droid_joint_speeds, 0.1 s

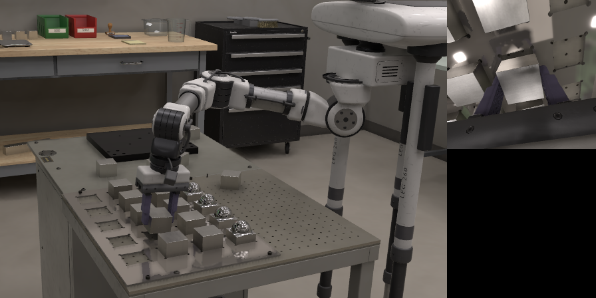R joints 31 100 -93 85 -86 88 -36, 822 105 47, 9 -7 -99, 100 1 9, 50. Torso joints 541. Base. Camera 1306 1357 619, -44 -85 -29, -89 45 4

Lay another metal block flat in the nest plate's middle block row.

[-0.03, -0.07, -0.05, -0.05, -0.02, -0.04, -0.03, 0.63, 0.001, 0.000, 0.000, 0.00]
